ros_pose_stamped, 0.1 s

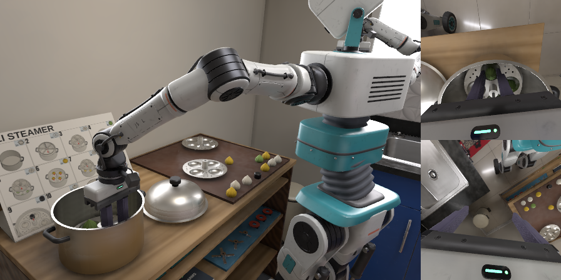R 300 -350 396, 0 0 -100, 34 94 0, 128. L 140 716 58, 0 0 -100, -42 91 0, 31. Base. Camera -519 868 558, 80 -51 -33, -52 -85 5
right_pose: {position: {x: 0.2999, y: -0.3501, z: 0.3960}, orientation: {x: -0.172, y: -0.985, z: 0.000, w: 0.001}}
right_gripper: {position: 0.1280}
left_pose: {position: {x: 0.1401, y: 0.7161, z: 0.0578}, orientation: {x: -0.215, y: 0.977, z: 0.000, w: 0.001}}
left_gripper: {position: 0.0311}
base: {forward: 0.0000, left: 0.0000, turn_left: 0.000}

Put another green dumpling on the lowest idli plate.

right_pose: {position: {x: 0.2998, y: -0.3503, z: 0.3959}, orientation: {x: -0.172, y: -0.985, z: 0.000, w: 0.001}}
left_pose: {position: {x: 0.1398, y: 0.7159, z: 0.0511}, orientation: {x: -0.215, y: 0.977, z: 0.001, w: 0.002}}
left_gripper: {position: 0.0298}
base: {forward: 0.0000, left: 0.0001, turn_left: 0.000}
